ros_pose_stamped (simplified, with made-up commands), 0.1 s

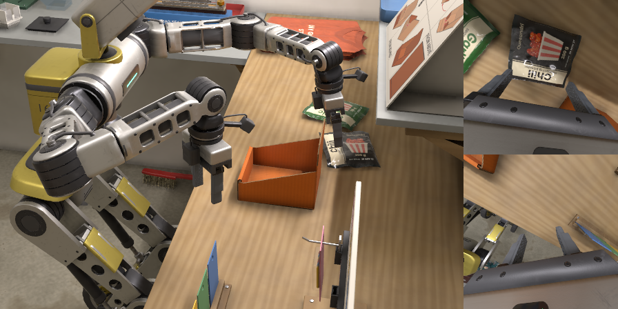R 365 -295 155, 0 0 -100, 71 -71 0, 60. L 594 146 68, 17 4 -99, 25 -97 1, 109. Base. Camera 631 -1392 950, -16 83 -53, 98 20 1
right_pose: {position: {x: 0.3648, y: -0.2953, z: 0.1554}, orientation: {x: -0.924, y: -0.384, z: -0.001, w: 0.001}}
right_gripper: {position: 0.0597}
left_pose: {position: {x: 0.5944, y: 0.1456, z: 0.0678}, orientation: {x: -0.988, y: -0.126, z: -0.085, w: 0.008}}
left_gripper: {position: 0.1085}
base: {forward: 0.0000, left: 0.0000, turn_left: 0.000}

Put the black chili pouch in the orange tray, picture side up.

right_pose: {position: {x: 0.3648, y: -0.2953, z: 0.1553}, orientation: {x: -0.924, y: -0.383, z: -0.001, w: 0.001}}
left_pose: {position: {x: 0.5969, y: 0.1464, z: 0.0656}, orientation: {x: -0.988, y: -0.125, z: -0.086, w: 0.009}}
